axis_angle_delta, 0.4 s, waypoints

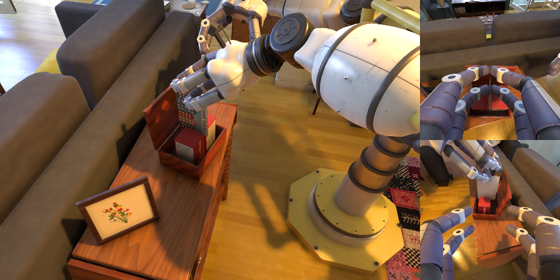R 608 -304 250, 61 52 -60, 70 -70 12, 92, tips 29 -59 235, 29 59 234, -29 59 235, -29 -59 235. L 769 -152 272, 55 -57 -61, -72 -70 0, 0, tips 29 10 234, 29 -13 235, -29 -11 234, -29 12 234. Camera 918 483 759, -22 -64 -73, -95 32 0

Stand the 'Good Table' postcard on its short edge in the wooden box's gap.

right position: 0.0 0.0 0.0; rotation: -0.12 -0.32 -0.94 0.7; gripper: 9.2; thumb: 0.0 0.0 0.0; index: 0.0 0.0 0.0; middle: 0.0 0.1 0.0; ring: 0.0 -0.1 0.0
left position: 0.0 0.0 -5.7; rotation: 0.74 -0.34 -0.58 0.6; thumb: 0.0 -0.2 -0.1; index: 0.0 0.3 -0.1; middle: 0.0 0.3 -0.1; ring: 0.0 -0.4 -0.1
